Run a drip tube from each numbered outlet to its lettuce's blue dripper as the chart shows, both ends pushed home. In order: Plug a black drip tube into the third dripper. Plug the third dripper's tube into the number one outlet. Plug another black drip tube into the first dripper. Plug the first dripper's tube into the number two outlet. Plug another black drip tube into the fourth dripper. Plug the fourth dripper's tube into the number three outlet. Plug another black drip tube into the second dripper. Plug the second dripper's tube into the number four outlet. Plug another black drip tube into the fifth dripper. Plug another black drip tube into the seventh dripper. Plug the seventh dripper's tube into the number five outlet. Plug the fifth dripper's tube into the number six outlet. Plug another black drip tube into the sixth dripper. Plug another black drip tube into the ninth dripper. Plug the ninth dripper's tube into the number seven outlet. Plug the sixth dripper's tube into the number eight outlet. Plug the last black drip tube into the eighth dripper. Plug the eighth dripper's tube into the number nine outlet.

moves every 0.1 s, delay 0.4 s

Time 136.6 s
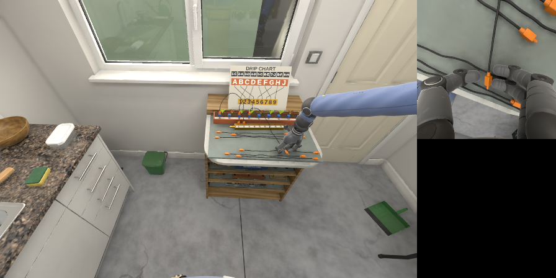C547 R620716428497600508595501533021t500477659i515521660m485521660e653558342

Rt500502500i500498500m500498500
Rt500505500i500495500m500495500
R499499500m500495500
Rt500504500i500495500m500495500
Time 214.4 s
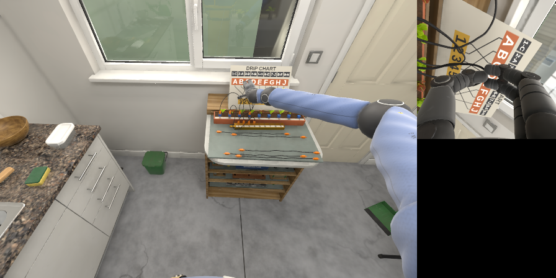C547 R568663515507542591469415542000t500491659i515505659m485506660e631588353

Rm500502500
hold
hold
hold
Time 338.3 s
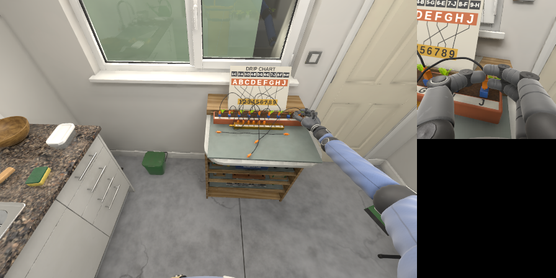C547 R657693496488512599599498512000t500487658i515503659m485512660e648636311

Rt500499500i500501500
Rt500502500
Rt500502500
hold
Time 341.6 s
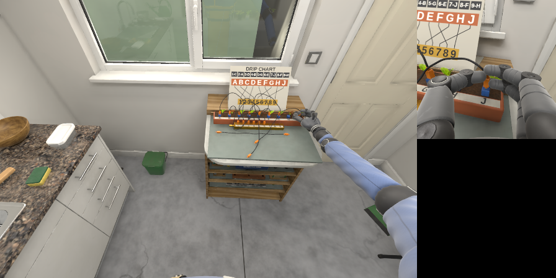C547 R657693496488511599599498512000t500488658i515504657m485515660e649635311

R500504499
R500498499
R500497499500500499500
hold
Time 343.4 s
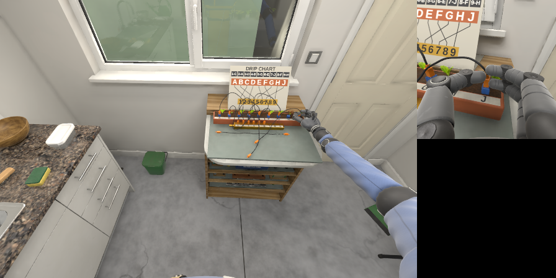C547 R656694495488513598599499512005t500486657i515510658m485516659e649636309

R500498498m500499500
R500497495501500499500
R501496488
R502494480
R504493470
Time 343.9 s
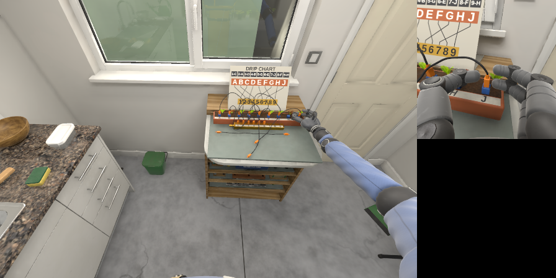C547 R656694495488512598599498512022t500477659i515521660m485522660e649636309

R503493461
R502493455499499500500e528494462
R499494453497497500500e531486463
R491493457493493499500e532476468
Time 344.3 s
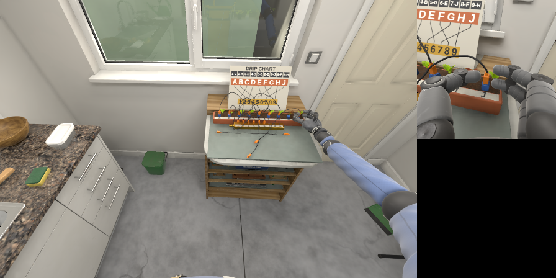C547 R657693490488512599599498512021t500478659i515521660m485521660e653636304

R479493463487487498500e533465479
R468492470483482496500e529457493
R461494476480478493500
R460494481481476489500
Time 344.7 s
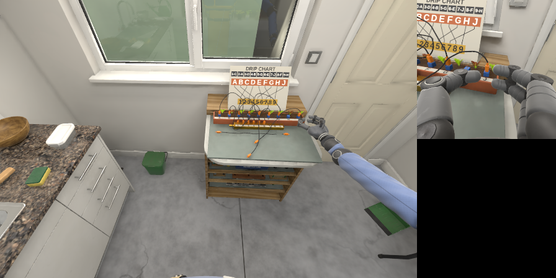C547 R658691472487515598599498513021t500478659i515521660m485521660e666632286

R463495484485475483500
R466495485489474478500
R469495487494471474500
R472495488497469470500
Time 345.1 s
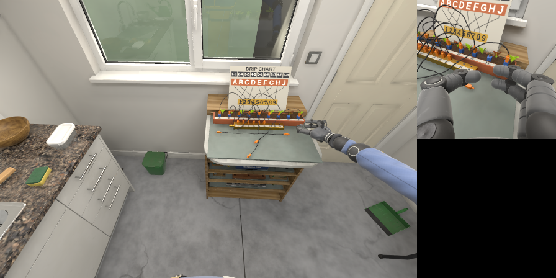C547 R646690459468537587593497536021t500478659i515521660m485521660e678616281

R473495489499468469500
R474495490499467469500
R474496491498466470500
R473496492497466470500
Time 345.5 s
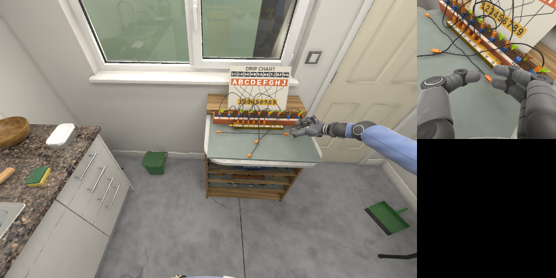C547 R631689452455561565570479568021t500478659i515521660m485521660e681603290

R474496492495466471500
R474497492493465472500
R474497492491464474500
R474497492490463475500e457477559
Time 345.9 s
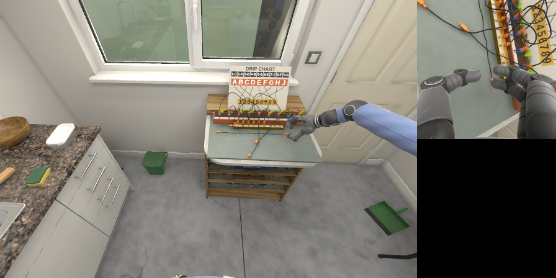C547 R621689446461580545517458589021t500478659i515521660m485521660e677593304

R475497492490462478500e456478554
R476496492491461482500e457482548
R477497491492460486500e462484539
R477497491495458491500e471474531
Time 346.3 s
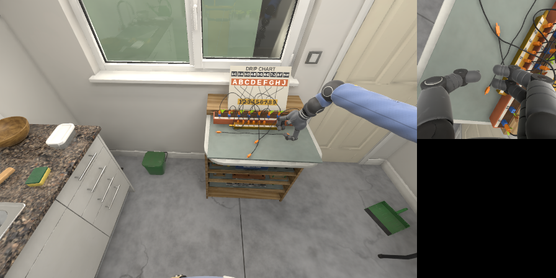C547 R612690442476594525463467587021t500478659i515521660m485521660e666585323

R478498490497457495500e481472520
R480497490499457497500e488480512
R480499490500457499500e491490509
R479500490499456499500e490493509
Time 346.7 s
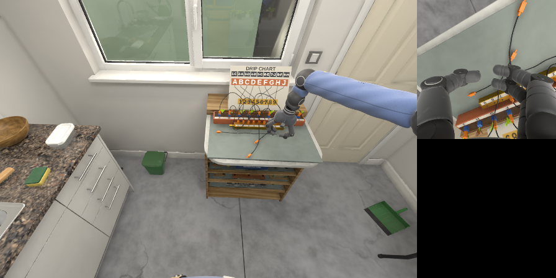C547 R602690437497600504412496547021t500478659i515521660m485521660e652576341

R479500490499456499500e491492507
R479500490500457499500
R479499490500457500500
R479500489500456500500
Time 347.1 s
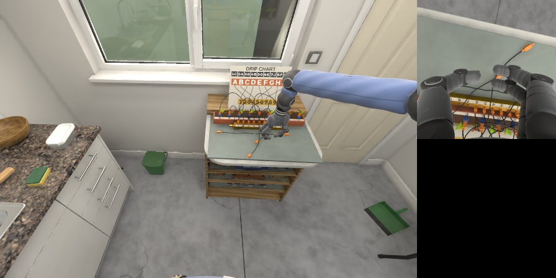C547 R594690434501600501401501484021t500478659i515521660m485521660e647567346

R479499490500456500500e490491509
R480500490500456499500
R479500490500456499500
R479500490500457500500
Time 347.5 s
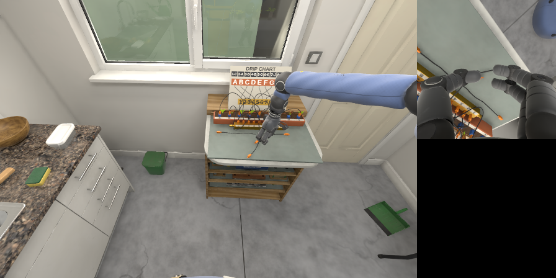C547 R585691430501600501432501427021t500478659i515521660m485521660e644563349

R479501489499457500500e490499507
R481501489500458499500
R482501491500462500500
R484501492500467500500
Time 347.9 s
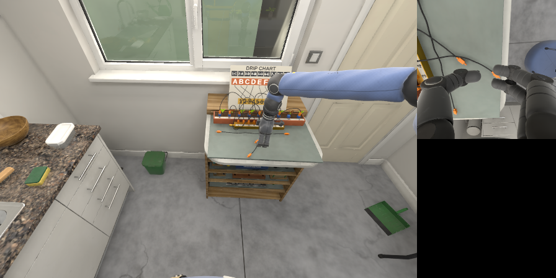C547 R577691426501600501491501400021t500478659i515521660m485521660e641558351

R488500494500477500500
R493499496500486500500
R497499498500494500500
hold
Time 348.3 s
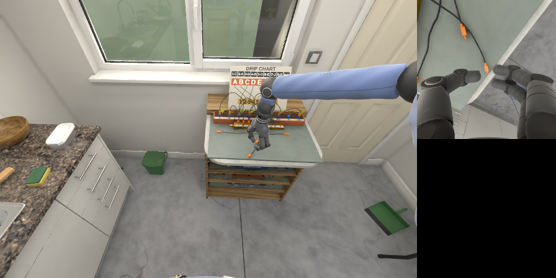C547 R569692422501600501550500414021t500478659i515521660m485521660e637556354

hold
hold
hold
hold
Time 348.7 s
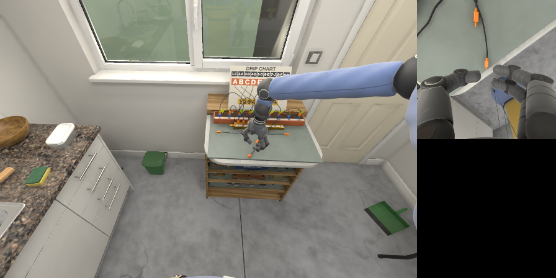C547 R566693420501600501570500429021t500478659i515521660m485521660e636554355

hold
R499509500
R500520501
R502532501499500500500
R502538503e489523505
R501537501
R501529501
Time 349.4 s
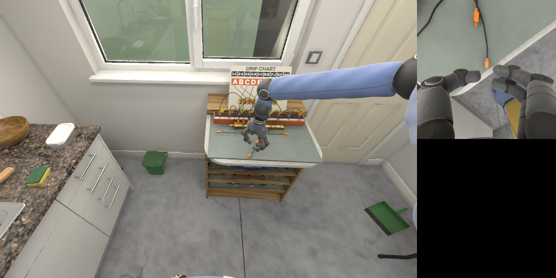C547 R566694421501600501570500428021t500478659i515521660m485521660e635556356

R500520499
R499511498
R499503499
hold
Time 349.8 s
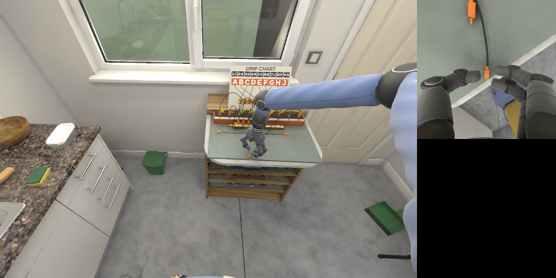C547 R567710422500600499570499428021t500478659i515521660m485521660e631564357

hold
R499500499t500504500i500495500m500496500
R499501499t500505500m500495500
Ri500495500m500495500
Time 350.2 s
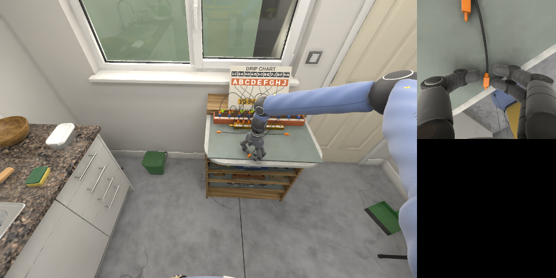C547 R567716422501600500570500428021t500478659i515521660m485521660e630569358

R499500499t500503500i500495500m500495500
Rt500503500i500495500m500495500
Rt500503500i500495500m500495500
Rt500498500i500495500m500501500
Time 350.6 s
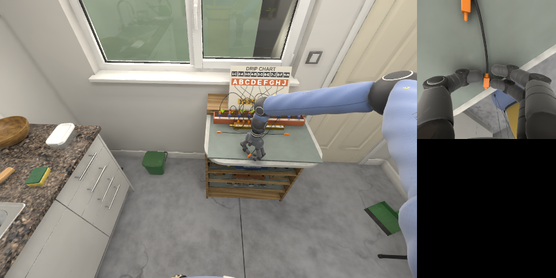C547 R567717422501600500570500428013t500482659i515518660m485517660e630569358

Ri500495500m500501500
R499497499i500495500
R499492499i500495500
R499482499i500495500
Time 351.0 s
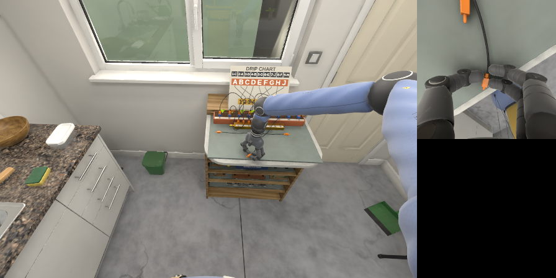C547 R567717422500600500570500428007t500484659i515513660m485514660e630569358

R499473499t500502500i500498500
R499468499t500505498i500498498m500497498
R499467498t500507497i500496497m500494498
R500471499i500497498m500495498
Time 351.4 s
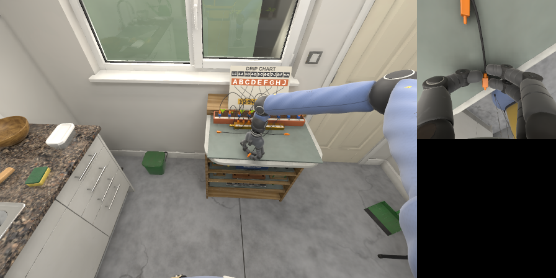C547 R567715422500600500570500428008t500481659i515507661m485515660e630568358

R500479499e501488500
R499489500i500497498m500495498
Rt500506497
Ri500496498
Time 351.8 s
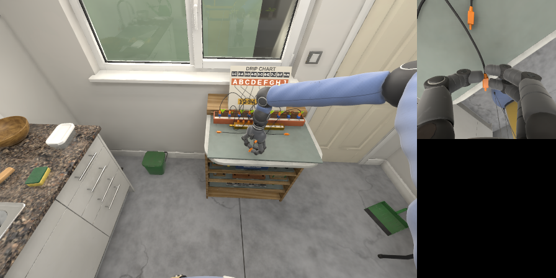C547 R567702422500600501570500428004t500484658i515505660m485514660e633561356

hold
Rt500506497
Rm500494498
Rt500507497i500496498
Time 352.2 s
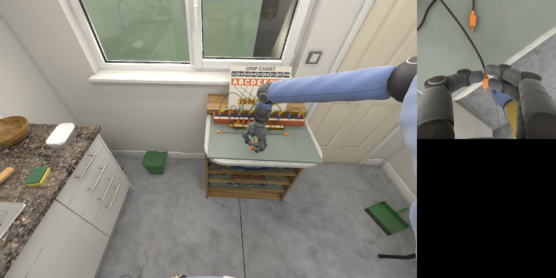C547 R567698422500600500570500428003t500484658i515505660m485514660e634557356

hold
hold
Rt500507496i500495497m500493497
hold
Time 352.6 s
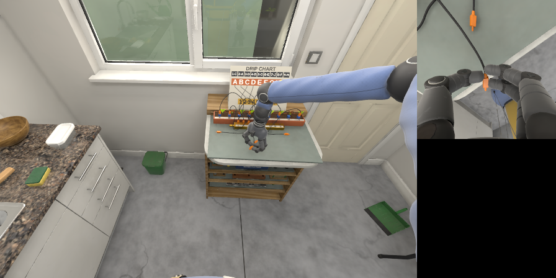C547 R567698422500600500570500428003t500484659i515505660m485514660e634557356

Rt500508496
Ri500495497
Rm500492497
Ri500494497
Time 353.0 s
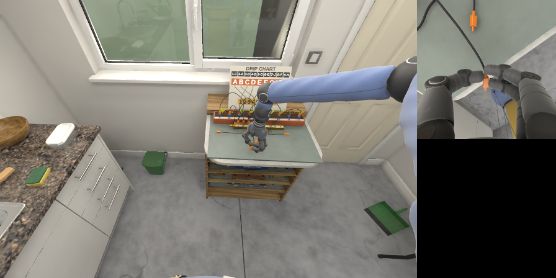C547 R567698422500600500570500428003t500484659i515505660m485514660e634557356

Rm500492496
Rt500509495
Ri500494497
Rm500491496
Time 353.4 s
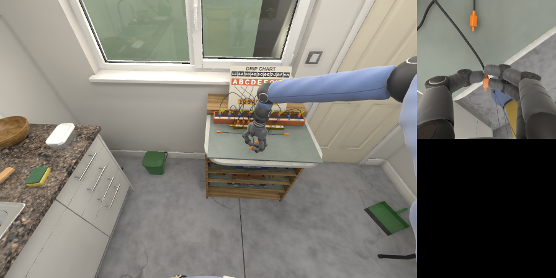C547 R567698422500600500570500428002t500485659i515505660m485514661e634557356

hold
Ri500494496
Rt500510495
Ri500493496
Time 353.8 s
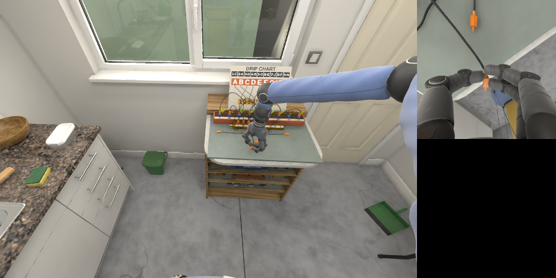C547 R567698422500600500570500428002t500485659i515504660m485514660e634557356

Rt500510494
Rm500490495
hold
hold
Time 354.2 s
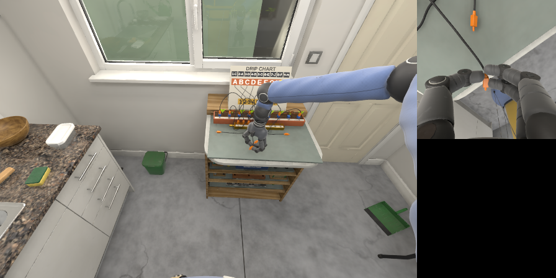C547 R567698422500600500570500428002t500485659i515504660m485514661e634557356

hold
hold
hold
hold
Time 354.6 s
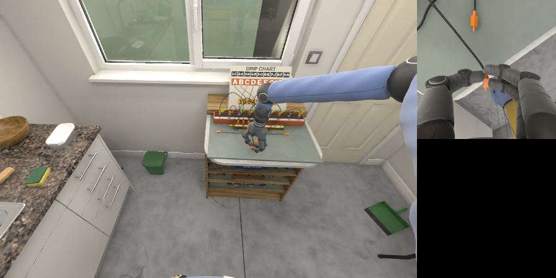C547 R567698422500600500570500428002t500485659i515504660m485514661e634557356

hold
hold
hold
hold
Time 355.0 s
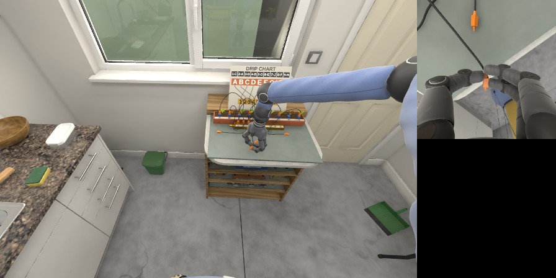C547 R567698422500600500570500428002t500485659i515504660m485514661e634557356

hold
hold
hold
hold
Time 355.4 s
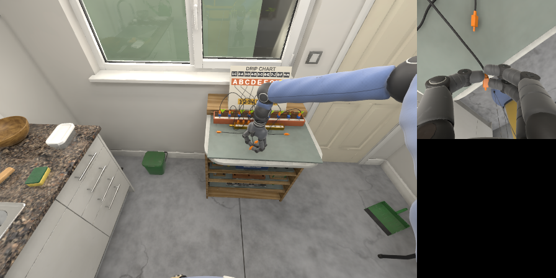C547 R567698422500600500570500428002t500485659i515504660m485514661e634557356

hold
hold
hold
hold
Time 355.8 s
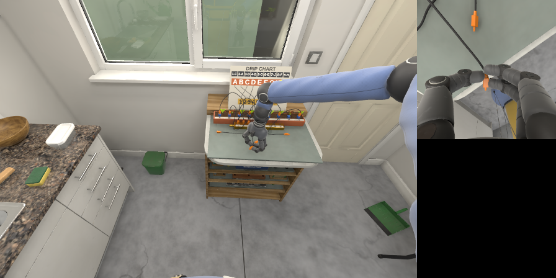C547 R567698422500600500570500428002t500485659i515504660m485514661e634557356

hold
hold
hold
hold
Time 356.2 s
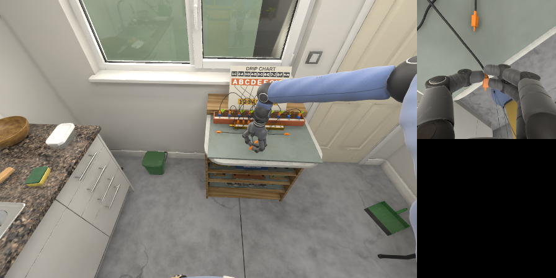C547 R567698422500600500570500428002t500485659i515504660m485514661e634557356

hold
hold
hold
hold
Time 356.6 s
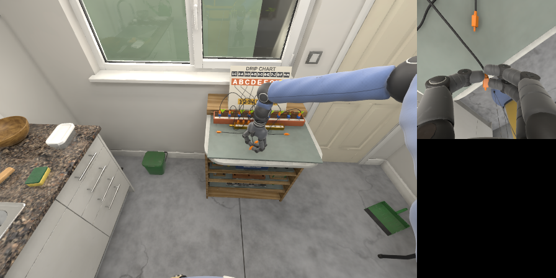C547 R567698422500600500570500428002t500485659i515504660m485514661e634557356

R492499504500499500500
R483501511
R474503518500499500500
R468505522500498500500
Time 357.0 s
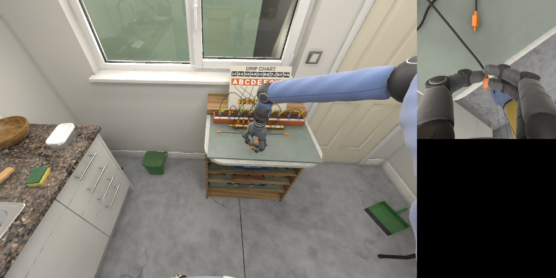C547 R567698422500600500570500428002t500485659i515504660m485514661e634557356

R468508522
R471512520500499500500
R479519515
R485525511
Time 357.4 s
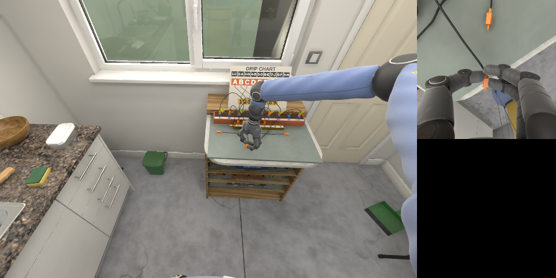C547 R559700428500600500571500430002t500485659i515504660m485514661e627559360

R491525508
R493522505
R496514502
R498508499
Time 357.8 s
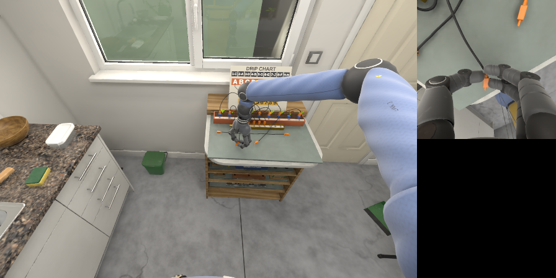C547 R549707436500600499572499431002t500485659i515504660m485514661e613565366

hold
hold
hold
hold
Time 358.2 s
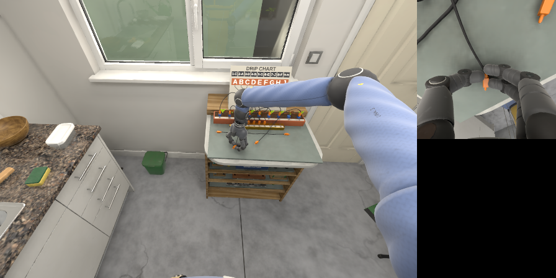C547 R546716438500600499572499431002t500485659i515504660m485514661e606572368

Rt500510494
Rt500506496i500500498m500495497
Rt500498499i500510500m500502499
Rt500493500i500516500m500507499
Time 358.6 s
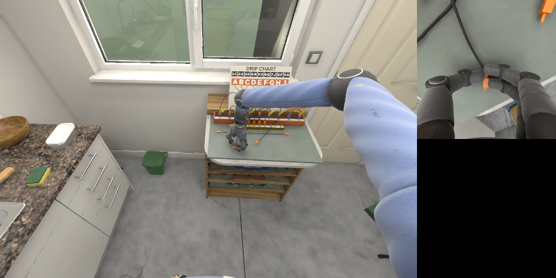C547 R546716438500600499572500431001t500485659i515504660m485514660e607572368

Rt500492501i500515501m500507500
Rt500494500i500509500
Rt500498500i500503500
hold
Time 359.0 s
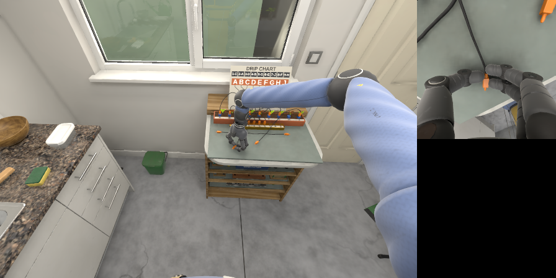C547 R546716438500600499572500431006t500484658i515510659m485515660e607572368

hold
hold
R499497499
R499493499
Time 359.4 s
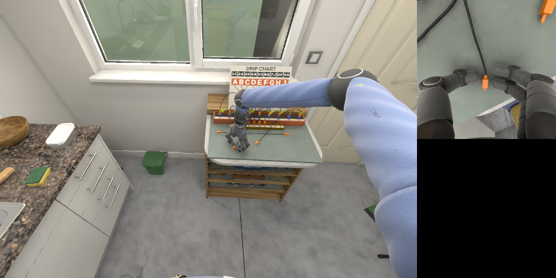C547 R546716438500600499572500431022t500477659i515521660m485521660e607572368

R501486499
R506476501
R512467502e511479497
R520462504e514475496
